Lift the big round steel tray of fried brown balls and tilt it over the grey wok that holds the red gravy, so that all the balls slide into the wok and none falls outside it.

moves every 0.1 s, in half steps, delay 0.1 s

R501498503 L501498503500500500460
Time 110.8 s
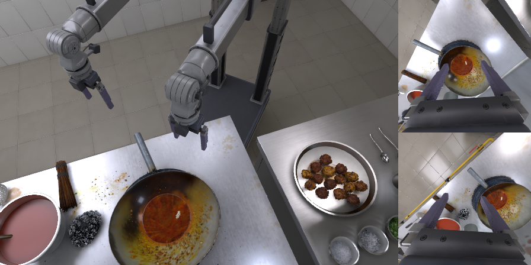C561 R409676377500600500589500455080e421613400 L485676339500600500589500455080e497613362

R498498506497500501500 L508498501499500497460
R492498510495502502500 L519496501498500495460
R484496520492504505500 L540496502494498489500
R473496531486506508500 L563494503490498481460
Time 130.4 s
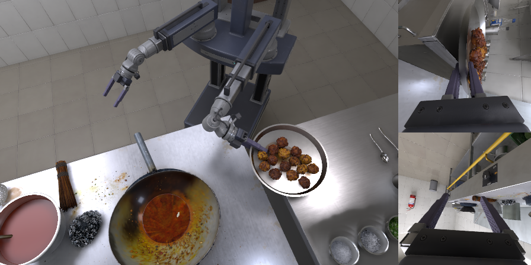C561 R379754436441557444569500428080e435719489 L555743361585540467537408485017e514719404

hold
hold
hold
hold
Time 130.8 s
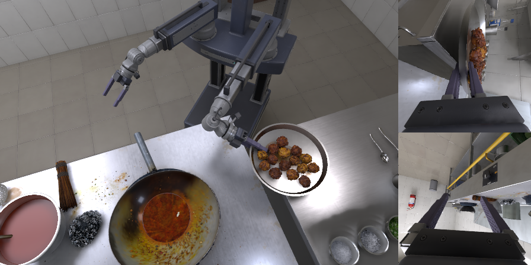C561 R379754436440557444569500428080e435718489 L555743361586539466536408485017e513718404

R500494500 L500484500497500492500
R500486500e501486498 L500476500e497486501
R500476500e501476498 L500468500e499476502
R501468503e500468500 L502462501e499468502
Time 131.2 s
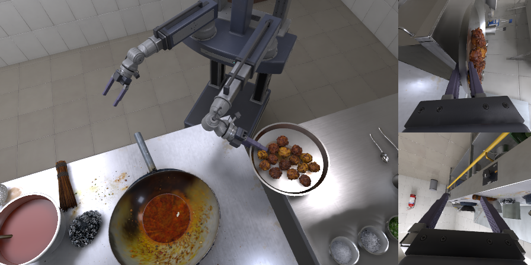C561 R379753436440557443569500428080e435718489 L555741361586538466535408486017e513718404

R501462503e500464500 L502456501e499464502
R500456500e500460500 L501448503e499460504
R500450500e500458500 L499442502e497458503
R500442500e504454501 L499434502e497454503
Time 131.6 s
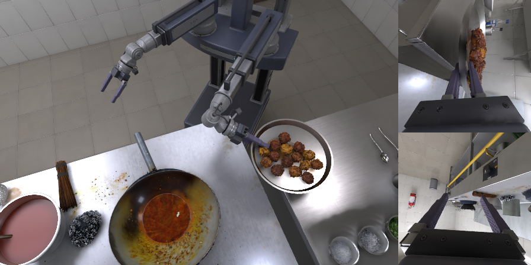C561 R379746436440557443569500428080e435711489 L555735361586538466535408486017e513711404

R501442503e503456503 L500436500e497456503
R499446502e502456501 L500440500e497456501
R500448500e500456500 L500440500e499456502
R500450500e500456500 L501442503e499456502
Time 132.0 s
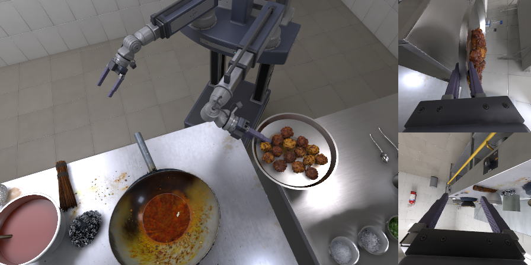C561 R379734436440556443569500428080e435700489 L555723361587537466534407486017e513700404

R501446503e502456501 L501440503e499456504
R501446503e502456501 L502440501e499456502
R500448500e500456500 L500442500e497456501
R500448500e501456498 L500442500e497456501
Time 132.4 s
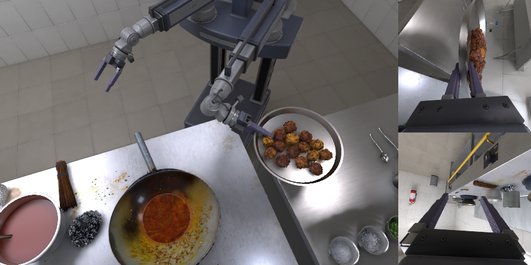C561 R379725436440556443569500428080e435690489 L555714361587537466534407486017e513690404

R500448500e500454500 L499440502e497454503
R501448503e502456501 L499440502e497456503
R501446503e502456501 L501440503e499456504
R499446502e502456501 L502440501e499456502
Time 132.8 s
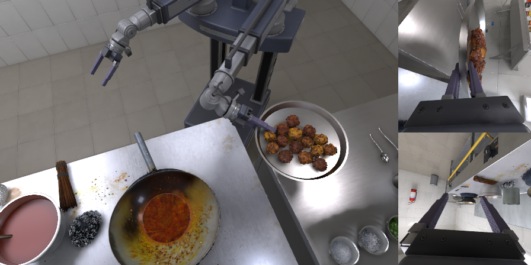C561 R379714436440556443569500428080e435680489 L555703361587537466534407486017e513680404

R500446500e500456500 L502438501e497456501
R500446500e502454501 L500438500e497454501
R502450501e500456500 L499444502e497456501
R499446502e502456501 L499440502e497456501
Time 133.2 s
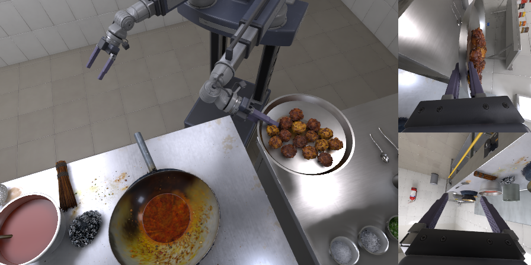C561 R379704436440556443569500428080e435670489 L555692361587537466534407486017e513670404

R499446502e502456501 L500440500e497456501
R499446502e502456501 L500440500e497456501
R502450501e500456500 L502442501e499456502
R502448501e502456501 L501440503e499456504
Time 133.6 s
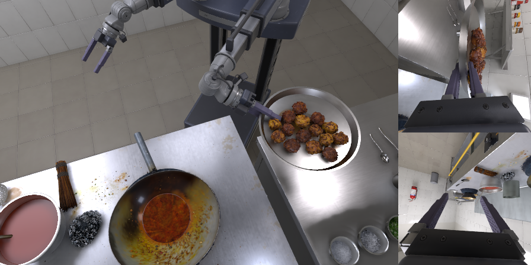C561 R379694436440556443569500428080e435660489 L555683361587537466534407486017e513660404

R500446500e502456501 L501440503e499456504
R499446502e502456501 L499440502e497456501
R499448502e500456500 L500442500e497456501
R501450503e500456500 L500442500e499456502
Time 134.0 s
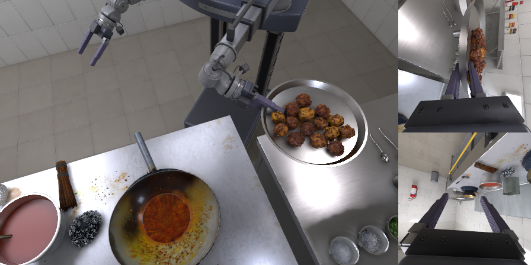C561 R379684436440556443569500428080e435650489 L555672361587537466534407486017e513650405

R502448501e500456500 L502442501e499456502
R500446500e502456501 L501440503e499456504
R500450500e500456500 L501442503e499456504
R499456502e499456497 L499448502e499456502
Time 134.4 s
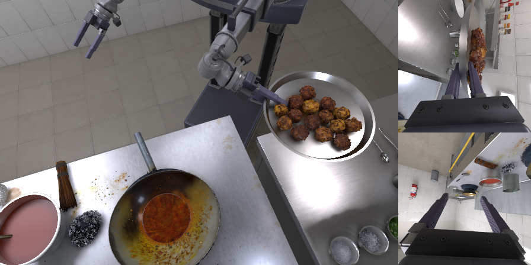C561 R379676436440556443569500428080e435640489 L555664361586537466534407486017e513640404

R501462503e497458497 L500456500e500458500
R501472503e499470497 L500466500e500470500
R500482500e499480497 L502474501e499480502
R500488500e499488497 L501480503e499488502
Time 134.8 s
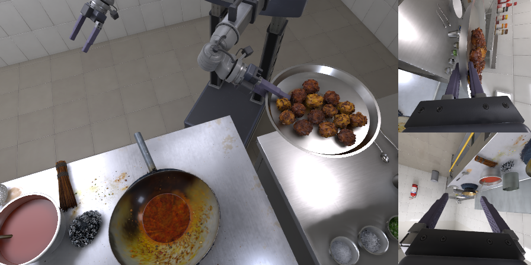C561 R379668436440557443569500428080e435632489 L555657361586538466535408486017e513632404

Re501494498 Le499494502
L499490502
hold
hold
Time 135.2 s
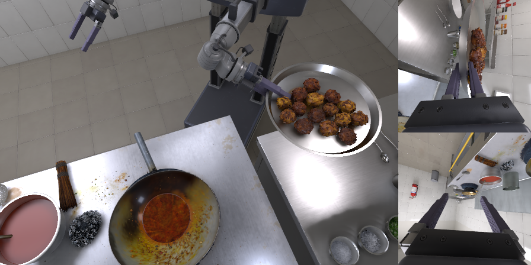C561 R379667436440557443569500428080e435631489 L555655361586538466535408486017e513631404

L490490498496504494500
L475490497496510494500
L455490496496516494500
L434490494498522495500
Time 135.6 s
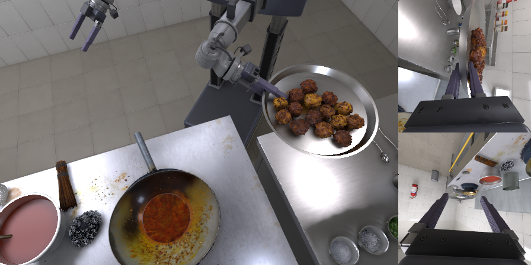C561 R379667436440557443569500428080e435631489 L552655361584538462535408484017e512631406

L411490492498530495500
L391490493496536494500
L384490496496538494500
L383490498496536494500
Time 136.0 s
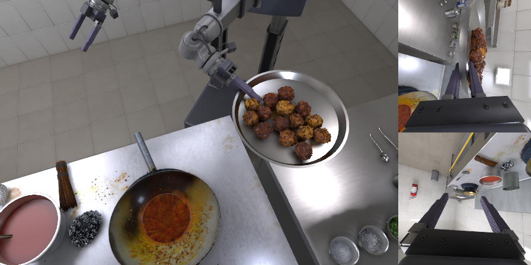C561 R379667436440557443569500428080e435631489 L535655359575538446531408478017e502631413

L384490501496534494500
L383490504495534496500
L383492509495534496500
L384492512497532497500
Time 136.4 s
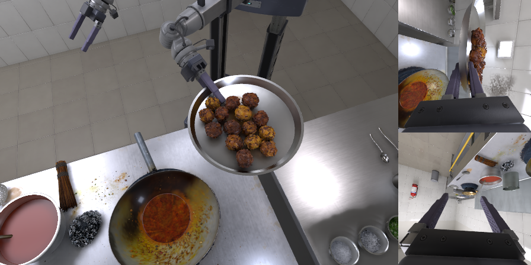C561 R379667436440557443569500428080e435631489 L506655359556538426522407469017e490631422

L384490513495532496500
L385490516495532496500
L385494520496530499500
L386498523498530499500
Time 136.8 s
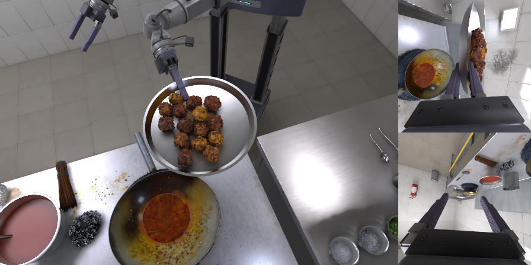C561 R379667436440557443569500428080e435631489 L481655362537538415513408464017e478631430

L387502527502530501500
L391510529506528502500
L406528526514524503500
L428542522522518504500
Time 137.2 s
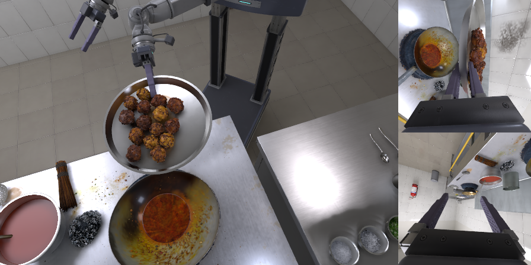C561 R379667436440557443569500428080e435631489 L457659368518544412506410456017e468631436

L460548510526510504500
L485546499526502504500
L504538491524500505500
L507532488522498504500
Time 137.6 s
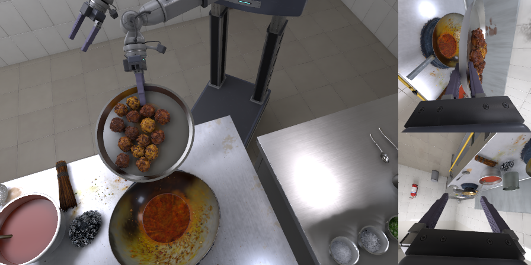C561 R379667436440557443569500428080e435631489 L449672369511564424505423436017e463631432

L505526487518498503500
L504524484518498503500
L505522482518500503500
L505520481518500503500
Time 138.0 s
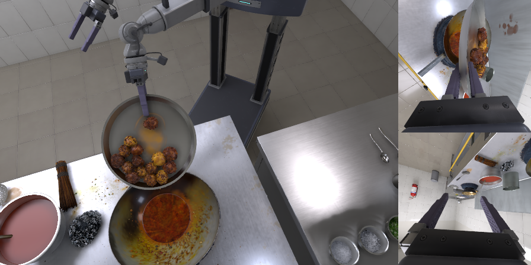C561 R379667436440557443569500428080e435631489 L449679367510576436508435424017e463631422

L506516479516498502500
L505514476516498502500
L506516474516500504500
L504514472515500506500
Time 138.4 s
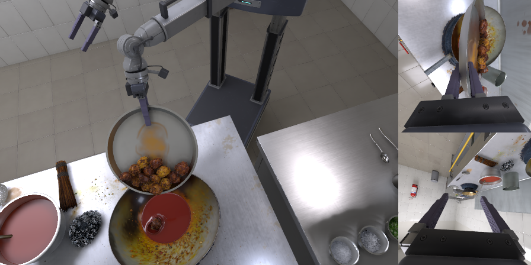C561 R379667436441557443569500428080e435631489 L450686361508588453509452413017e463631410

L507512471514498503500
L506512468515498501500
L507510466516500504500
L505508465516500504500
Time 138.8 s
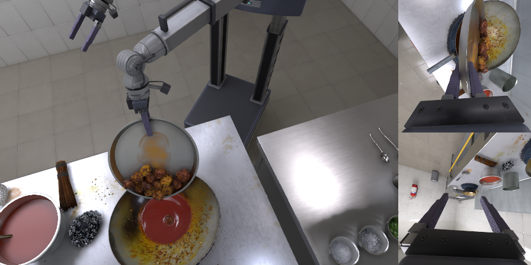C561 R379667436441557444569500428080e435631489 L451690354505594468511467406017e465631395

L507506464516500502500
L506504462518500503500
L506502462516500502500
L507500464516498502500
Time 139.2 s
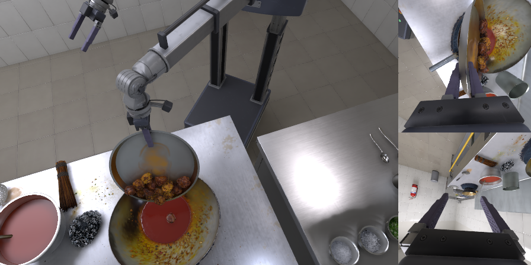C561 R379667436441557444569500428080e435631489 L452693347502599484511484402017e466631379

L507498466516498502500
L507496466514500503500
L507494466514500503500
L507494466515500501500
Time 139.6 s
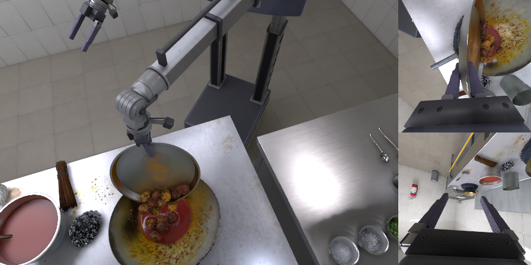C561 R379667436441557444569500428080e435631489 L453694339500600497512497401017e467631363

L505492465516500502500
L506492468515500501500
L506492474513500501500
L505492482510500502500
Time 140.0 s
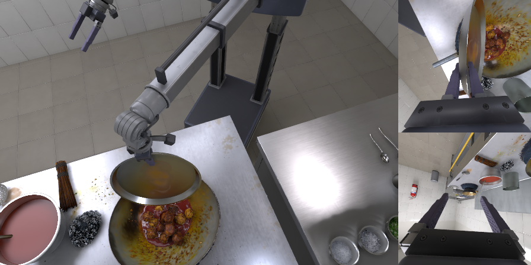C561 R379667436441557444569500428080e435631489 L454693332499600510512510401017e468631348

L504492491506500502500
L503494499502500501500
hold
hold
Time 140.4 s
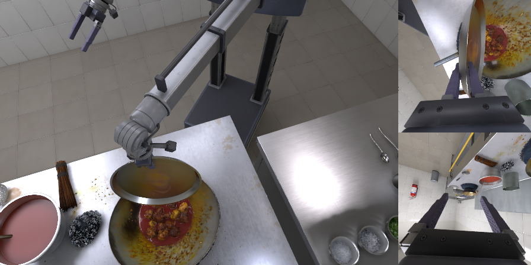C561 R379667436441557444569500428080e435631489 L454693330498599515512515402017e468631342

L502496501500500500500
hold
L502496501
hold
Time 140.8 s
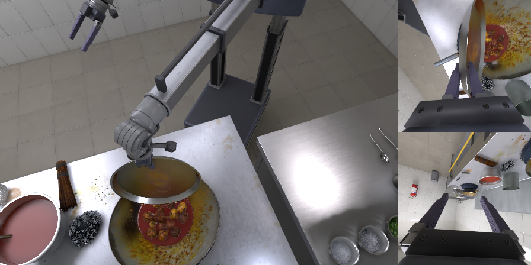C561 R379667436441557444569500428080e435631489 L454693330498599515512515402017e468631342

hold
L501496498496500500500
L501498496492500499500
L504500491484500498500
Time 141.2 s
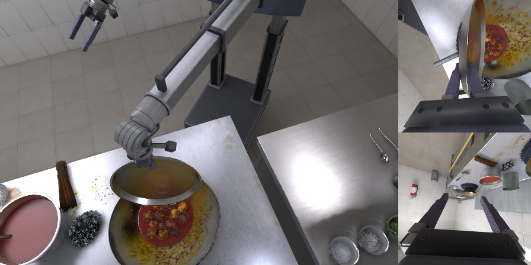C561 R379667436441557444569500428080e435631489 L454693329498599513512513402017e468631342

L505500482475498497500
L509496478469498497500
L514492473465496495500
L519488473465494495500
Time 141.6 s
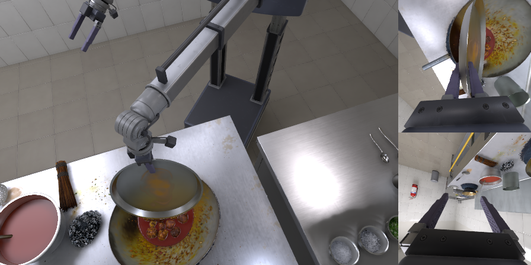C561 R379667436441557444569500428080e435631489 L455694325501600494513494401017e468631349

L523482473465492495500
L527478474464492495500
L533472476464490493500
L541468477467488492500
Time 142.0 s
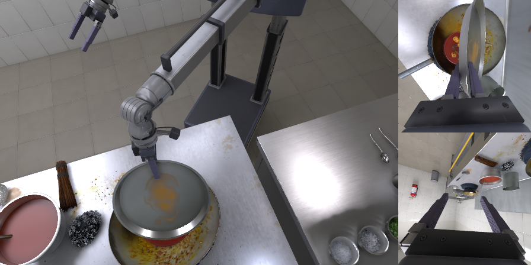C561 R379667436441557444569500428080e435631489 L460691319506595469518468407017e470631358

L549466478467488492500
L554462482467486492500
L561458487467484492500
L568456490469482490500
